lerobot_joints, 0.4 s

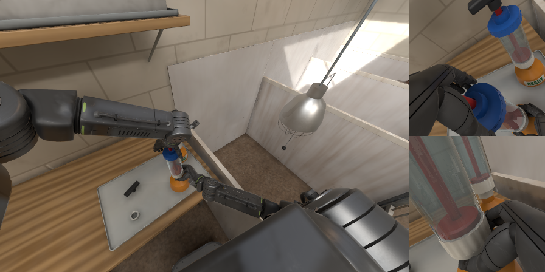R joints 2 28 -43 100 -34 -23 132, 480 -49 947, 41 79 -45, 89 -45 3, 33, tips 12 11 104, 18 57 104, 4 56 105, -10 59 102, -22 58 91. L joints 111 -2 -119 97 82 -78 130, 475 -50 1131, -8 -5 -100, -85 -52 9, 81, tips 13 11 103, 18 -90 104, 3 -89 106, -11 -90 102, -24 -88 86. Torso joints 897. Base. Camera 126 -35 1568, 62 -28 -73, -41 -91 0
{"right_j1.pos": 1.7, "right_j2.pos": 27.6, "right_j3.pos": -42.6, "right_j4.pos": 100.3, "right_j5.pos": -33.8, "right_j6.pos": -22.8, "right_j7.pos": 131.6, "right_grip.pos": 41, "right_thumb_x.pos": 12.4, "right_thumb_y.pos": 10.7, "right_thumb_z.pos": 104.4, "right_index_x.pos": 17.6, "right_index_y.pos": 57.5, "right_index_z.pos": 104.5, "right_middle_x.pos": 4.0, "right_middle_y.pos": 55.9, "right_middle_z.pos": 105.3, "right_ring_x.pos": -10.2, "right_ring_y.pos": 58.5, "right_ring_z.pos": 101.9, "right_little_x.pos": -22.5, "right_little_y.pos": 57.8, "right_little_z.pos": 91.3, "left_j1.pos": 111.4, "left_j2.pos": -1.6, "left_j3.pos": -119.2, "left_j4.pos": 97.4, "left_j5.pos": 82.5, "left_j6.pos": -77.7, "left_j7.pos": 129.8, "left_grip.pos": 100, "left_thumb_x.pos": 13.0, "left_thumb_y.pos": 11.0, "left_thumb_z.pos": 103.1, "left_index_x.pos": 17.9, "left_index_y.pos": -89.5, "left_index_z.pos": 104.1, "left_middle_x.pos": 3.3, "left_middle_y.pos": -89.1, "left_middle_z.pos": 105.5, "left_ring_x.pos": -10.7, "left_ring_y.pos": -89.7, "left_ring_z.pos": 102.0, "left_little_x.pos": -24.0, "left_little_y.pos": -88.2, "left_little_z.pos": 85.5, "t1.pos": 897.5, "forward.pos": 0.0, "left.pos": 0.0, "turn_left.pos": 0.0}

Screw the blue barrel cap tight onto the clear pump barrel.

{"right_j1.pos": 1.6, "right_j2.pos": 27.5, "right_j3.pos": -42.4, "right_j4.pos": 100.1, "right_j5.pos": -33.8, "right_j6.pos": -22.6, "right_j7.pos": 131.9, "right_grip.pos": 23, "right_thumb_x.pos": 13.2, "right_thumb_y.pos": 46.5, "right_thumb_z.pos": 93.4, "right_index_x.pos": 17.6, "right_index_y.pos": 45.5, "right_index_z.pos": 101.5, "right_middle_x.pos": 4.2, "right_middle_y.pos": 46.5, "right_middle_z.pos": 101.4, "right_ring_x.pos": -11.0, "right_ring_y.pos": 54.9, "right_ring_z.pos": 101.4, "right_little_x.pos": -27.5, "right_little_y.pos": 53.8, "right_little_z.pos": 91.3, "left_j1.pos": 111.3, "left_j2.pos": -1.8, "left_j3.pos": -119.1, "left_j4.pos": 97.2, "left_j5.pos": 82.6, "left_j6.pos": -77.9, "left_j7.pos": 129.7, "left_grip.pos": 96, "left_thumb_x.pos": 13.0, "left_thumb_y.pos": 1.0, "left_thumb_z.pos": 104.1, "left_index_x.pos": 17.9, "left_index_y.pos": -84.5, "left_index_z.pos": 105.1, "left_middle_x.pos": 3.3, "left_middle_y.pos": -85.1, "left_middle_z.pos": 104.5, "left_ring_x.pos": -10.7, "left_ring_y.pos": -83.7, "left_ring_z.pos": 101.9, "left_little_x.pos": -23.0, "left_little_y.pos": -84.2, "left_little_z.pos": 87.5, "t1.pos": 897.4, "forward.pos": 0.0, "left.pos": 0.0, "turn_left.pos": 0.0}
